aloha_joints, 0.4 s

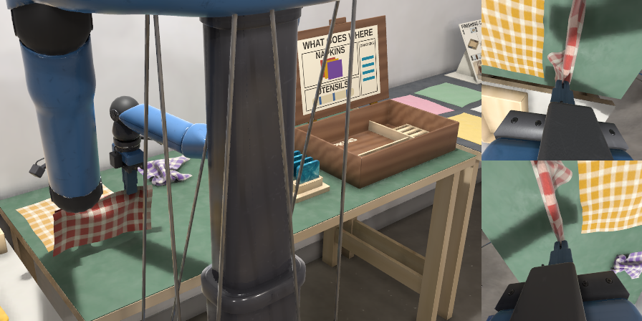R joints -18 14 84 -1 -94 -72, 518 -75 951, 6 0 -100, 100 0 6, 2. L joints -18 14 84 -1 -95 -73, 519 78 953, 7 0 -100, -100 1 -7, 2. Torso joints 845. Base. Camera -783 507 1678, 73 -53 -42, -59 -81 -1
[-0.311, 0.249, 1.466, -0.017, -1.650, -1.272, 0.02, -0.321, 0.252, 1.458, -0.020, -1.649, -1.250, 0.02, 0.845, 0.000, 0.000, 0.000]

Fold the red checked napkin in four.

[-0.310, 0.255, 1.458, -0.020, -1.647, -1.274, 0.03, -0.320, 0.256, 1.455, -0.023, -1.650, -1.250, 0.03, 0.845, 0.000, 0.000, 0.000]
